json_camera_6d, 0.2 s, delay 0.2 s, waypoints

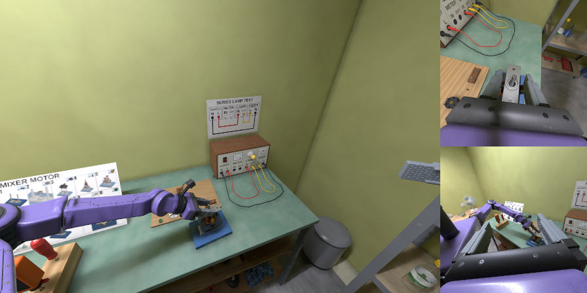R 265 60 184, -91 -14 39, 41 -46 79, 94. L -46 255 631, 75 33 58, 41 45 -79, 45. Base. Camera 1509, 0 -87 -50
{"right": {"position": [0.265, 0.060, 0.184], "rotation": [-0.066, -0.876, -0.478, 0.411, -0.460, 0.787], "gripper": 0.094}, "left": {"position": [-0.046, 0.255, 0.631], "rotation": [0.523, -0.829, -0.200, 0.412, 0.451, -0.792], "gripper": 0.045}, "base": [0.000, 0.000, 0.000]}

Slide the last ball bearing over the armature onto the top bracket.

{"right": {"position": [0.264, 0.061, 0.184], "rotation": [-0.067, -0.876, -0.478, 0.411, -0.460, 0.787], "gripper": 0.094}, "left": {"position": [-0.085, 0.205, 0.628], "rotation": [0.482, -0.865, -0.137, 0.541, 0.417, -0.730], "gripper": 0.045}, "base": [0.000, 0.000, 0.000]}
